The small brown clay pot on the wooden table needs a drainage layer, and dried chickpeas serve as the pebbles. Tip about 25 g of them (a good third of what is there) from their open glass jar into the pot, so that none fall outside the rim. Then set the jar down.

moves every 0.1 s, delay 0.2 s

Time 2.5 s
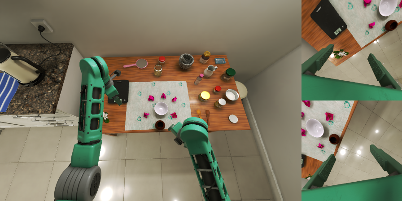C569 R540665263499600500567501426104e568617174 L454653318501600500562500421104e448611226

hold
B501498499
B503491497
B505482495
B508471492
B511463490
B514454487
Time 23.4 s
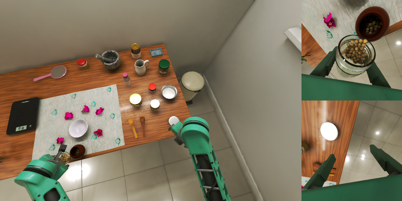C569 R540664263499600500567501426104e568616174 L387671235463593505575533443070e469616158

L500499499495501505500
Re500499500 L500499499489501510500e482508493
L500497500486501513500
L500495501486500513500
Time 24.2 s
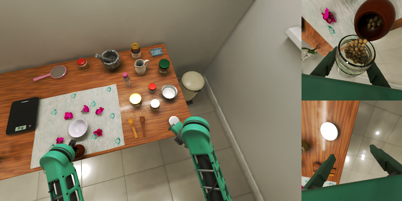C569 R540663263499600500567501426104e568615174 L387668235441578482566534433070e456619157

L501492502487500512500
L502492503488500511500
L502493502489500510500
L502493503491500509500
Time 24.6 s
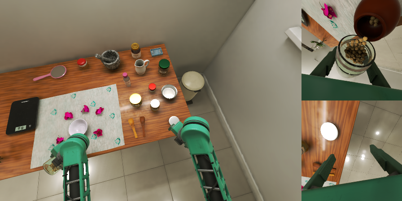C569 R540663263499600500567501426104e568615174 L388665235429563469561533428070e450620162

L501495502494500506500
L500498500498500502500
L498503498505500495500
L497508497511500489500
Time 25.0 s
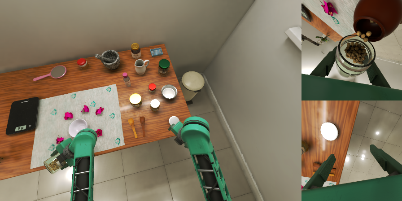C569 R540663263499600500567501426104e568615174 L388663236424554464558531425070e448621165

L497509496515500486500
L498509497516500486500
L499508498516500486500
L499508499515500486500
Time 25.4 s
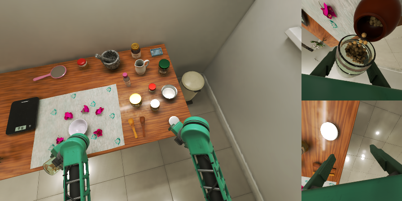C569 R540663263499600500567501426104e568615174 L387666235435572475564534431070e453620159

L499507500515500486500
L500505500515500486500
L501503500516501486500
L501501501515501487500
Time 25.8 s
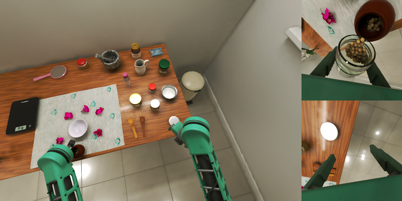C569 R540663263499600500567501426104e568615174 L387670235451587492571534438070e462618157

L501500501509500491500
hold
hold
L500500500500500500500
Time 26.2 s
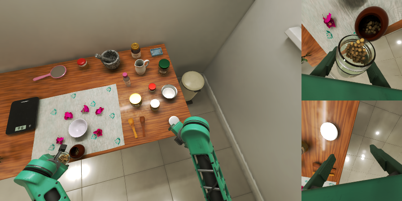C569 R540663263499600500567501426104e568615174 L387670235463593504575532442070e469617158

hold
hold
L500499500503500498500
L500498501505500496500
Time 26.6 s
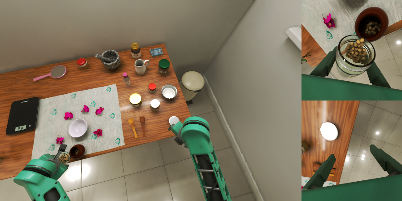C569 R540663263499600500567501426104e568615174 L387670235463593504575532442070e469617158

Re500499500 L500497503508499493500e510506509
L500494507511497492500
L499487516513494493500
L498480525514491495500
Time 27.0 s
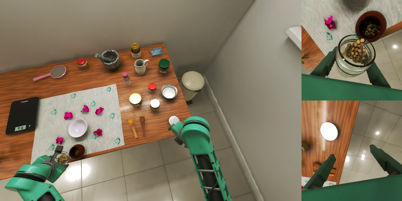C569 R540662263499600500567501426104e568614174 L387668236471595514579532447070e472618161

L496477532514488497500
L495476536514487498500
L495478540514487499500
L495482544514487499500
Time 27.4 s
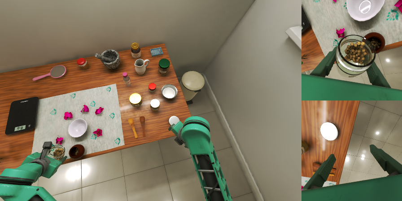C569 R540662263499600500567501426104e568614174 L386660248473592527587536466070e468620165

L494488551513486499500
L492493557513487499500
L492496561513487499500
L492497563514487499500
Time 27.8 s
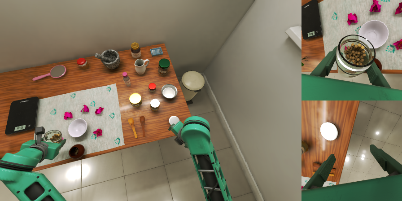C569 R540662263499600500567501426104e568614174 L384655268468587538592538490070e458625170

L492497562513487499500
L492497561513487499500
L492497561513487499500
L492497561514487500500
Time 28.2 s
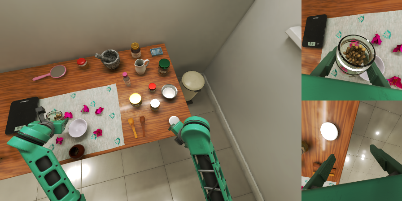C569 R540662263499600500567501426104e568614174 L381654293462580546592536514070e448629183

L492497560513488500500
L491497560513488500500
L491497561514487499500
L491497560514487499500
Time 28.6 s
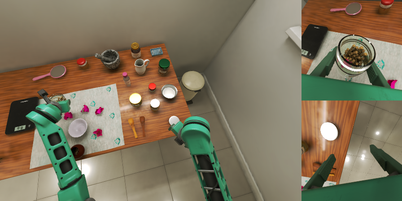C569 R540662263499600500567501426104e568614174 L378653317454572553588530536070e441630199

L491496560513487499500
L491497559513487499500
L491499558513487499500
L492503556513487499500
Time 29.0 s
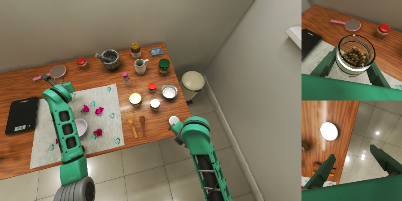C569 R540662263499600500567501426104e568614174 L375652342446563556580519557070e436626217

L492510548513487500500
L493520540513487500500
L495533529511489500500
L496540521509492499500
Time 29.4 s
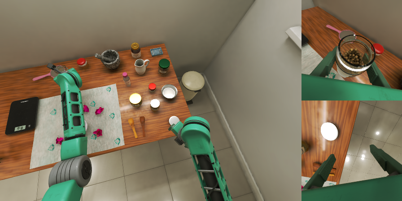C569 R540662263499600500567501426104e568614174 L372656362436554555568507573070e434618235

L498539510
L499532503
L500523499
L499516499
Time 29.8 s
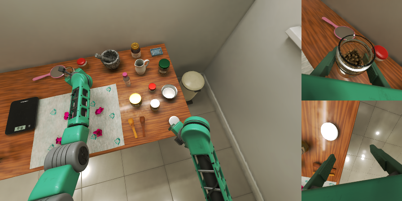C569 R540662263499600500567501426104e568614174 L371671368433550554563500578070e433612244

hold
hold
L500500500
hold
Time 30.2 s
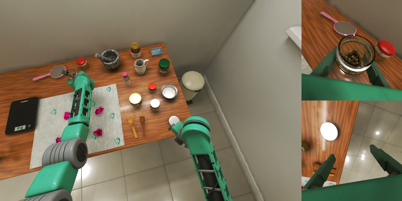C569 R540662263499600500567501426104e568614174 L371674367433550554563500578070e433611246

hold
hold
hold
L499499501
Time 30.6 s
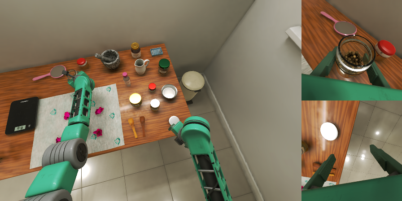C569 R540662263499600500567501426104e568614174 L371675367433550554563500578070e433611246

hold
hold
L500499501
hold
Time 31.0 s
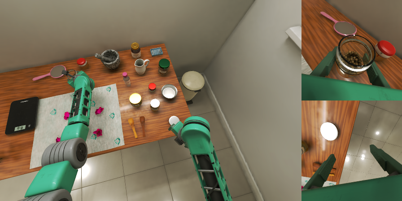C569 R540662263499600500567501426104e568614174 L371675368433550554563500578070e433610246

hold
hold
hold
L500500500501500500534
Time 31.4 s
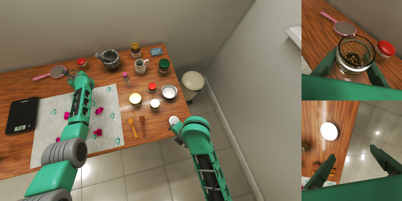C569 R540662263499600500567501426104e568614174 L371675368433550554563500578070e433610247

hold
hold
hold
hold
hold
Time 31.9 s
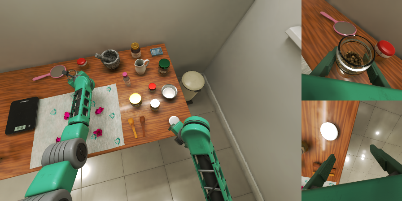C569 R540662263499600500567501426104e568614174 L371674368433549555563499578077e433610246

hold
hold
hold
hold
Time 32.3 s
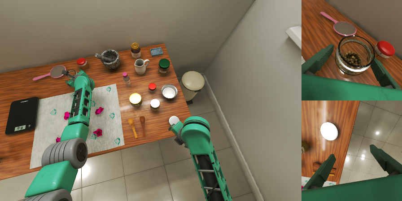C569 R540662263499600500567501426104e568614174 L371675368433550555563499578104e433611246

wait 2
Re500494499 L505494496e503498496
L511488491
L519482486499500500500
L524481480
L527472479498501499500
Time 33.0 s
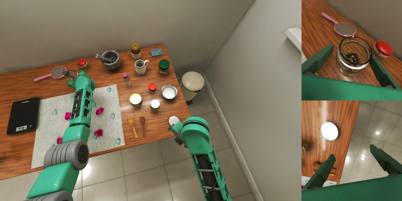C569 R540664263499600500567501426104e568614174 L374674366433550555563499578104e435616241

L528468479496502496500
L525465482493505493500
L523465484491507491500
L519469487491507491500
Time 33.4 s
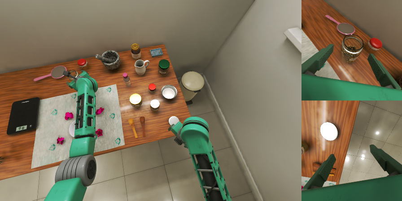C569 R540664263499600500567501426104e568614174 L385663357436555554564500576104e439623229

L517474490492506491500
L513480492494504493500
L508485494496503495500
L504493496497502497500
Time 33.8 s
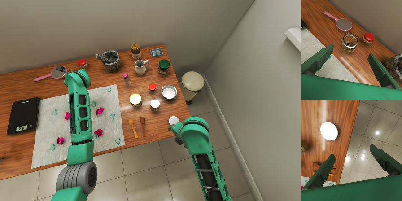C569 R540664263499600500567501426104e568614174 L392651352448567552571501570104e439622226

L501497499
hold
hold
hold
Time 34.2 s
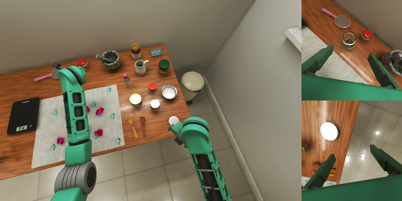C569 R540664263499600500567501426104e568614174 L394648351452571551573500568104e439622227

hold
hold
L500500499
hold
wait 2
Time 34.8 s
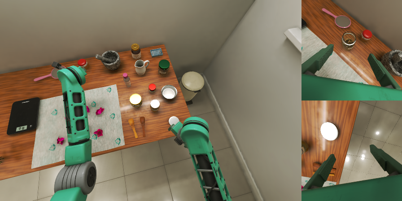C569 R540664263499600500567501426104e568614174 L394648350452571551573500568104e439622226

hold
hold
hold
hold
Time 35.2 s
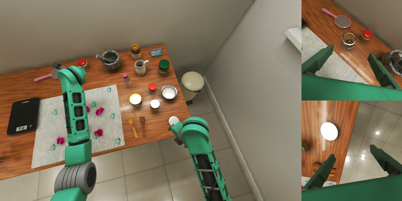C569 R540664263499600500567501426104e568614174 L394648350452571551573500568104e439622226

hold
hold
hold
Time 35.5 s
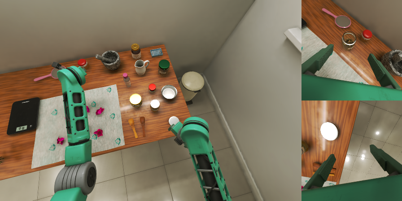C569 R540664263499600500567501426104e568614174 L394648350452571551573500568104e439622226

hold
hold
hold
hold
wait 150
done
